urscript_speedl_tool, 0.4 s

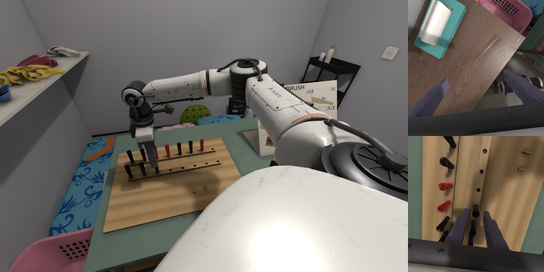R -185 456 439, 1 100 0, 25 -1 -97, 34. L -566 265 -161, 0 100 0, 57 0 82, 128. Base. Head -55 38. Camera 1309, 0 62 79, 100 0 0

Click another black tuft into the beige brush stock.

speedl(in_tool([-0.002, 0.001, 0.037, 0.00, 0.00, 0.00]), a=5) # right
rq_move(187) # right
speedl(in_tool([0.000, 0.000, 0.000, 0.00, 0.00, 0.00]), a=5) # left
rq_move(0) # left
set_base([0.000, 0.000, 0.000])
set_head([0.00, 0.00])
